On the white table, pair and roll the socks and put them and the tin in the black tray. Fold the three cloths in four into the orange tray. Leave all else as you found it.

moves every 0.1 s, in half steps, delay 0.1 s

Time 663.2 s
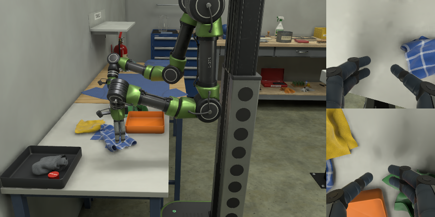C522 R432648647500600500510500599026t500478645i512521647m488521647e517601637 L455643531501600500476500597034t500526645i512475647m488475646e545604520

hold
hold
hold
L496502500
hold
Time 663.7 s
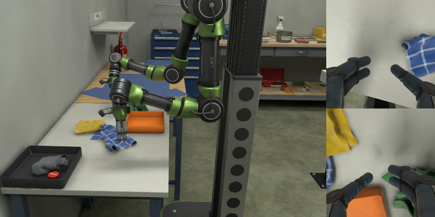C522 R434647647499600500511501599026t500478645i512521647m488521647e517601637 L457642531500600500476500597034t500526645i512475647m488475646e545604520

hold
hold
R502494500 L502494500
R500482500e498484500 L500484500e496484500
R500466500e498466500 L500466500e496466500
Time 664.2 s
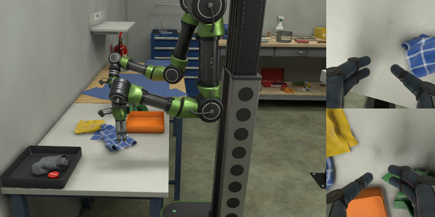C522 R434647647499600500510501599026t500478645i512521647m488521647e517601637 L457642531500600500476500597034t500526645i512475647m488475646e545604520

R500448500e498450500 L500448500e498452500
R502440500e498446500 L502440498e498446500
R504440498e498446500 L504440498e498446500
R502450498e500446500 L504450498e500446500
R502470498e500462500 L502470500e500462500
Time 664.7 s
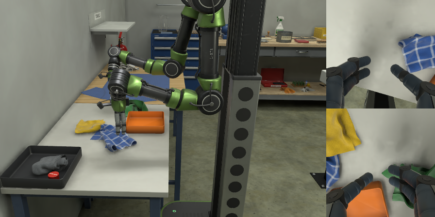C522 R433636647499600500510501599026t500478645i512521647m488521647e517590637 L456631531500600500476500597034t500526645i512475647m488475646e545592520

hold
R502496500
hold
hold
L502500500500502500500i500501500
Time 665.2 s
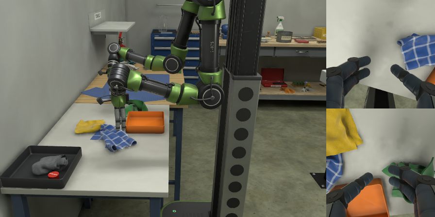C522 R433634647499600500510500599026t500478645i512521647m488521647e517588637 L456628531500600500476500597034t500526645i512475647m488475646e545590520

L500502502500504500500t500495499i500504499m500503500
L496508508500512500500t500499500i500502500m500501500
L492516512500520500500t500494499i500505499m500504499
L488524518500528500500t500501501i500499501m500500501
L484530522500534502500
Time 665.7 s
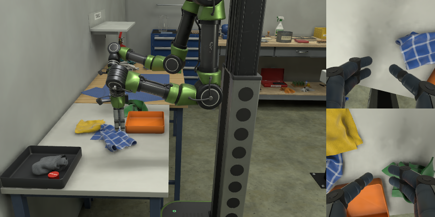C522 R433634647499600500510500599026t500478645i512521647m488521647e517588637 L455631533500600500486500599027t500522645i512478646m488477646e542590520

L484534524500536502500t500503501m500499501
L484534524500538500500i500499500
L484534524500538500500
L484534524500540500500
L482534526502540500500
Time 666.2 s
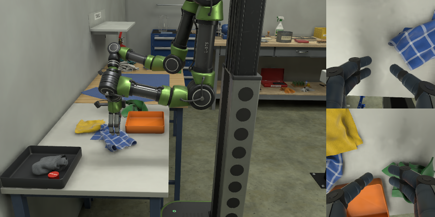C522 R433634647499600500510500599026t500478645i512521647m488521647e517588637 L452638538500600500511500599031t500525646i512476647m488476647e537590520

L482534524502538500500
L484536522500538500500
L486538520500538500500
L490540518500540500500
L490540516502538502500
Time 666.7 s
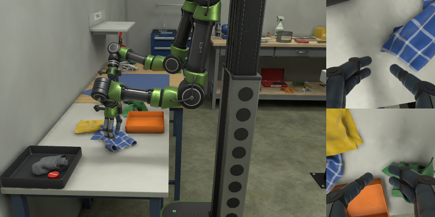C522 R433634647499600500510500599026t500478645i512521647m488521647e517588637 L448646543500600500539500592032t500525646i512476647m488476647e528590520

L492542514500538500500
L492542512500538500500
L492540512500534500500
L494532510500530500500
L496522506500520500500
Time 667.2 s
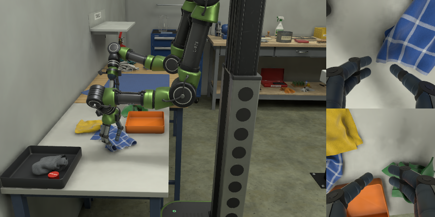C522 R433634647499600500510500599026t500478645i512521647m488521647e517588637 L446655546500600500562500578032t500525646i512476647m488476647e521589522

L498512502500512500500
hold
L502502500
L502500500500502502500
hold
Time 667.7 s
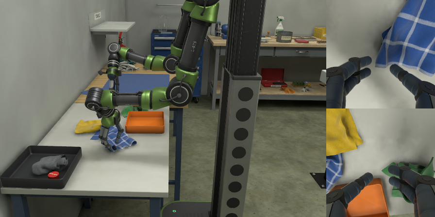C522 R433634647499600500510501599026t500478645i512521647m488521647e517588637 L445657547500600500568500574032t500525646i512476647m488476647e518588522

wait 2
Lt500499500i500501500m500501500
L500502500t500493498i500505498m500506498
L500506500t500496500i500504500m500504500
L500512502t500495499i500504499m500504499
L498516504t500489497i500509498m500509498
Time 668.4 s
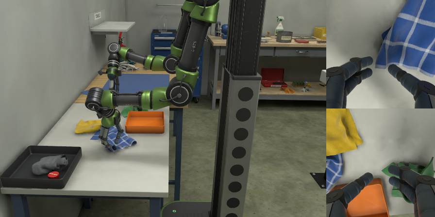C522 R433634647499600500510501599026t500478645i512521647m488521647e517588637 L445658547500600500568500573023t500520645i512480646m488480646e518588522

L498520504t500498500i500501500m500501500
L498522504500498500500t500494498i500505499m500505499
L500524502t500506502i500497501m500497501
L500522500i500497501m500497501
L500520500
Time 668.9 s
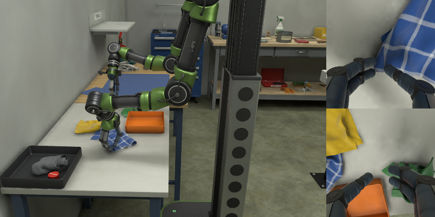C522 R433634647499600500510501599026t500478645i512521647m488521647e517588637 L444662548500600500568500573013t500515644i512484645m488484645e516588523

Li500498501
L502508500
hold
hold
hold
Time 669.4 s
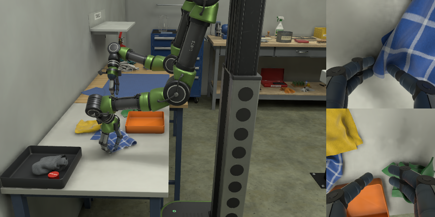C522 R433634647499600500510501599026t500478645i512521647m488521647e517588637 L444665548500600500568500574022t500520645i512481647m488481646e515588523

Lt500496500i500504500m500504500
Li500505500
Lt500496500i500505500m500505500
Lt500496500i500505500m500505500
Lt500496500i500505500m500505500
Lt500496500i500505500m500505500
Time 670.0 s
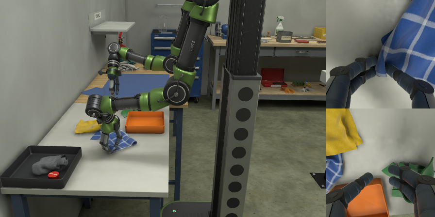C522 R433634647499600500510501599026t500478645i512521647m488521647e517588637 L444665548500600500568500574011t500515645i512486647m488486647e515588523

Lt500495500i500505500m500505500
Lt500495500i500505500m500505500
Lt500495500i500506500m500505500
Lt500495500i500506500m500505500
Lt500495500i500506500m500506500
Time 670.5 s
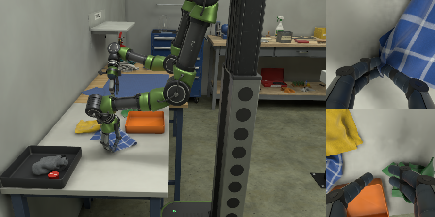C522 R433634647499600500510501599026t500478645i512521647m488521647e517588637 L444665548500600500568500574000t500509646i512493648m488493647e515588523

Lt500494500i500507499m500506500
Lt500497499i500504498m500503499
Lt500488495i500511495m500510496
Lt500480490i500518492m500516492
Lt500475486i500522489m500520489
hold
Lm500519490
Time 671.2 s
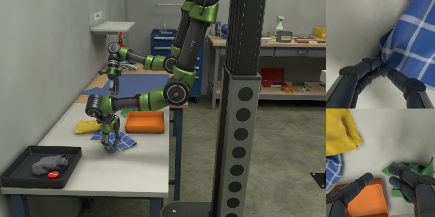C522 R433634647499600500510501599026t500478645i512521647m488521647e517588637 L444665548500600500568500574000t500507646i512495648m488495648e515588523

hold
Lt500477487
hold
L502500498
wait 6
L502498500
L502496500
L502490500500498500500
L502482500502496500500
L500472502502494500500
L500468502500492500500
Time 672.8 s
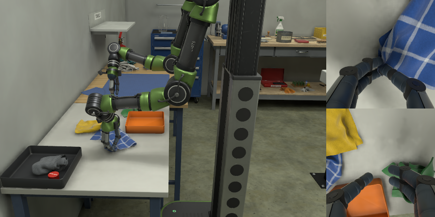C522 R433634647499600500510501599026t500478645i512521647m488521647e517588637 L444663548500600500567500575000t500507646i512495648m488496647e516588523

L500468502500492500500
L502472502
L500480502500496500500
L500486500
hold
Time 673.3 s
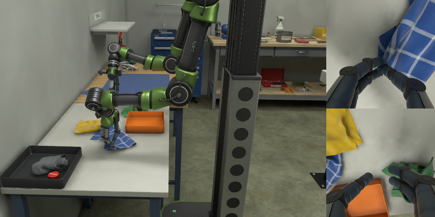C522 R433634647499600500510501599026t500478645i512521647m488521647e517588637 L444658548500600500563500578000t500507646i512495648m488496647e518588522

hold
hold
L502496500
L502492502500498500500
L502480504502492502500
L500466506502488504500
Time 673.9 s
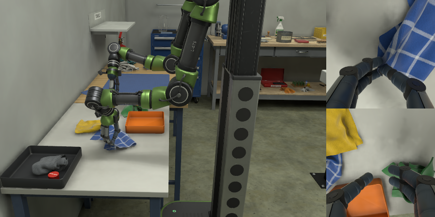C522 R433634647499600500510501599026t500478645i512521647m488521647e517588637 L444657549500600500563500578000t500507646i512495648m488496647e518588522

L500452506502482504500
L500442508500480506500
L500436510500476506500
L498434512502476506500
L500434512502476506500
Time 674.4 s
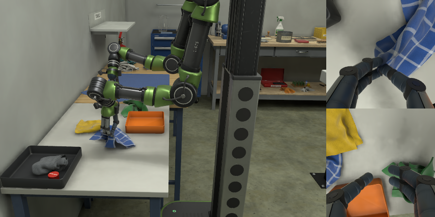C522 R433634647499600500510501599026t500478645i512521647m488521647e517588637 L443644551496600501549502587000t500507646i512495648m488496647e523589522

L498434512502476506500
L498434514502478506500
L498436518502478506500
L498438522502480506500
L498440526502480506500
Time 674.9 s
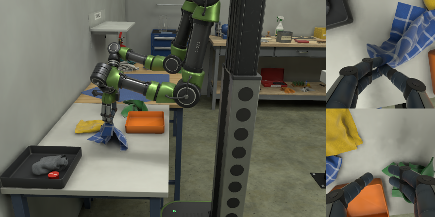C522 R433634647499600500510501599026t500478645i512521647m488521647e517588637 L442631554491600501534502594000t500507646i512495648m488496647e525590522

L498440528502480508500
L498440530504480508500
L498440530504480508500
L496440530504480506500
L497442532504482506500
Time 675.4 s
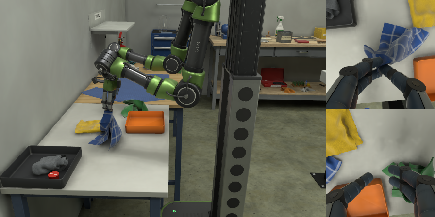C522 R433634647499600500510501599026t500478645i512521647m488521647e517588637 L441619560486599501521502598000t500506646i512495648m488496647e526590522

L496442530502482506500
L497442532502482506500
L498442530504482508500
L498446528504484506500
L498454522504486506500
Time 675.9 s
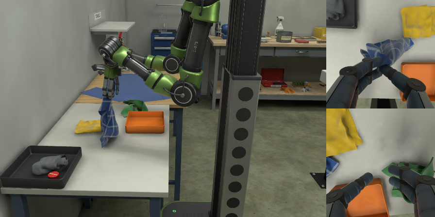C522 R433634647499600500510501599026t500478645i512521647m488521647e517588637 L440607567482598501508500600000t500506646i512495648m488496647e523589524

L500468516502490504500
L500482508
L502490504500496502500
hold
hold
